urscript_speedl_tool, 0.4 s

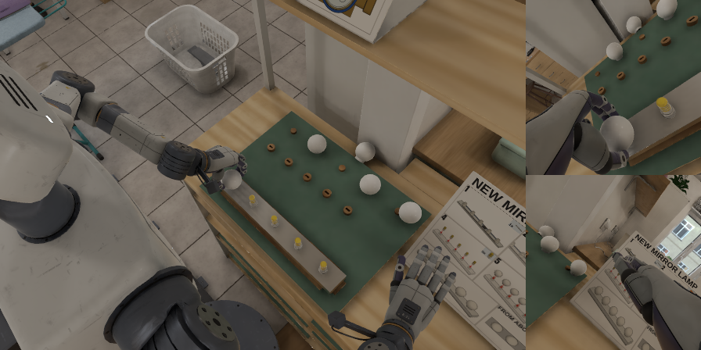R 204 887 232, 27 88 38, 51 -47 72, 30, tips 55 104 75, 27 143 97, 4 153 102, -17 145 97, -40 123 85. L -196 942 565, 0 100 0, -74 0 -68, 47, tips 14 -15 124, 23 -78 125, 6 -77 124, -10 -41 63, -21 -39 57. Base. Camera 1022, -10 85 52, 99 12 0

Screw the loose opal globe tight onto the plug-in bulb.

speedl(in_tool([0.000, 0.000, 0.000, 0.00, 0.00, 0.00]), a=5) # right
rq_move(176) # right
set_thumb([0.000, 0.000, 0.000]) # right
set_index([0.000, 0.000, 0.000]) # right
set_middle([0.000, 0.000, 0.000]) # right
set_ring([0.000, 0.000, 0.000]) # right
set_little([0.000, 0.000, 0.000]) # right
speedl(in_tool([0.003, -0.001, 0.001, -0.01, 0.01, 1.11]), a=5) # left
rq_move(173) # left
set_thumb([0.001, -0.011, -0.001]) # left
set_index([0.002, 0.011, -0.001]) # left
set_middle([0.000, 0.009, 0.001]) # left
set_ring([0.000, 0.000, -0.010]) # left
set_little([-0.002, 0.000, -0.004]) # left
set_base([0.000, 0.000, 0.000])
